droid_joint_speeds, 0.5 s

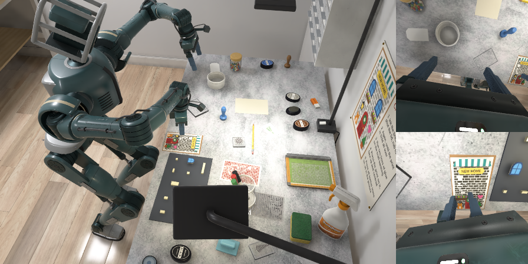R joints 107 15 -107 100 104 -76 -114, 407 -7 60, 0 -1 -100, 26 -97 1, 28. L joints 110 72 -88 119 -86 95 47, 414 312 183, 27 0 -96, 0 -100 0, 110. Torso joints 263. Base. Camera 663 -948 1086, -13 67 -73, 98 18 -2

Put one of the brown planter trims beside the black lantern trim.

[-0.09, -0.01, -0.05, 0.01, -0.10, 0.07, 0.03, 0.79, 0.00, 0.00, 0.00, 0.00, 0.00, 0.00, 0.00, 0.00, 0.000, 0.000, 0.000, 0.000]
